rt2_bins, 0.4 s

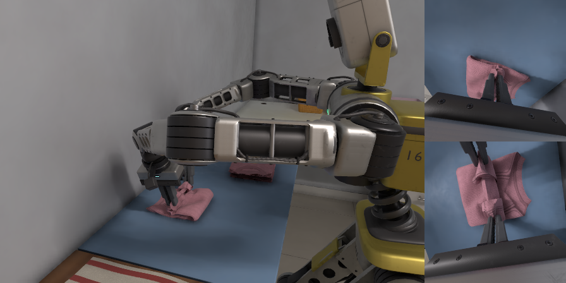R 489 -49 50, -14 29 -95, 99 0 -15, 4. L 488 78 49, -14 -29 -95, 99 0 -15, 7. Base. Camera 148 797 492, 28 -90 -32, -95 -31 2

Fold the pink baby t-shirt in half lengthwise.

0 130 128 123 128 127 128 255 128 128 123 129 126 128 242 128 128 128
